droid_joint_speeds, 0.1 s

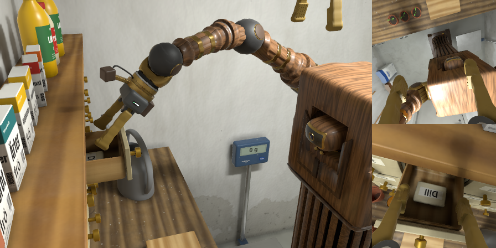R joints 128 -9 37 47 -55 -48 -133, 717 -18 584, 70 0 -71, -1 -100 -1, 83. L joints 167 13 64 70 -20 -114 55, 290 78 816, 0 0 -100, 0 -100 0, 100. Torso joints 683. Camera 718 658 915, -25 -87 -43, -96 27 0

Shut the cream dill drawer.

[-0.11, 0.13, 0.34, 0.06, -0.45, -0.10, 0.17, 0.17, -0.03, -0.01, -0.01, -0.03, -0.02, 0.00, -0.02, 0.00, 0.000]
